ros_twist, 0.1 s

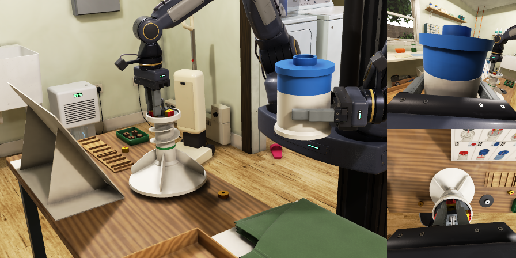R 516 -225 979, 0 0 -100, 9 -100 0, 19. L 461 269 1091, 73 -68 0, -68 -73 0, 98. Base. Camera 1086 877 1356, -50 -80 -34, -83 55 -5

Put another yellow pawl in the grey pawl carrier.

right_twist: {linear: {x: 0.002, y: 0.004, z: -0.001}, angular: {x: 0.00, y: 0.00, z: 0.00}}
right_gripper: {position: 0.030}
left_twist: {linear: {x: 0.000, y: 0.000, z: 0.000}, angular: {x: 0.00, y: 0.00, z: 0.00}}
left_gripper: {position: 0.088}
cmd_vel: {linear: {x: 0.000, y: 0.000}, angular: {z: 0.00}}
